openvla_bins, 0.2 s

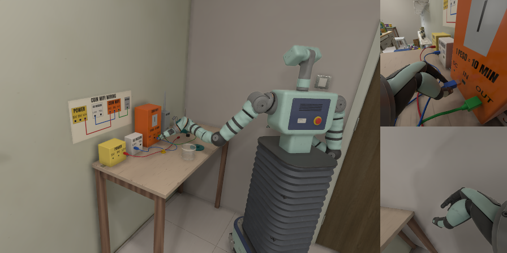R 587 -4 1634, -79 28 54, 48 -27 84, 17, tips 13 19 104, 13 60 105, 5 37 63. L -203 82 1477, -67 51 54, 47 -26 84, 4, tips 14 -27 104, 13 -51 105, 5 -38 53. Base. Camera 641, 7 -94 -33

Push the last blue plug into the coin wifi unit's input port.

128 128 128 128 128 128 52 128 128 128 128 128 128 128 128 128 127 128 129 128 128 128 0 128 128 128 128 128 128 128 128 128 128 128 128
